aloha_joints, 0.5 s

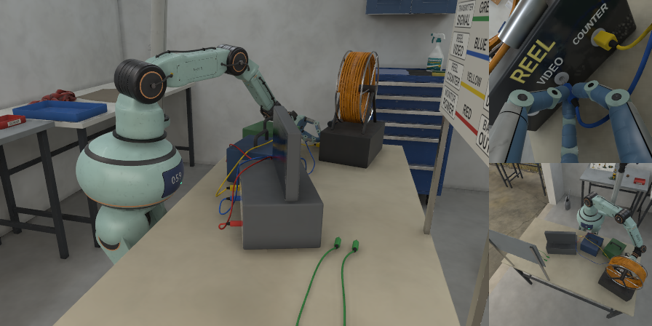R joints -62 75 59 96 -75 120, 486 483 48, 87 -35 -35, -41 -11 -90, 7, tips 0 -10 144, 12 4 145, -11 4 144. Torso joints 297. Base. Camera 601 -1062 493, -25 91 -34, 96 27 0
[-1.080, 1.317, 1.022, 1.674, -1.307, 2.093, 0.05, 0.000, -0.010, 0.144, 0.012, 0.004, 0.145, -0.011, 0.004, 0.144, 0.297, 0.000, 0.000, 0.000]

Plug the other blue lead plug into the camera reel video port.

[-1.060, 1.322, 1.004, 1.666, -1.293, 2.077, 0.12, 0.000, 0.009, 0.131, -0.018, -0.011, 0.122, 0.017, -0.010, 0.122, 0.297, 0.000, 0.000, 0.000]
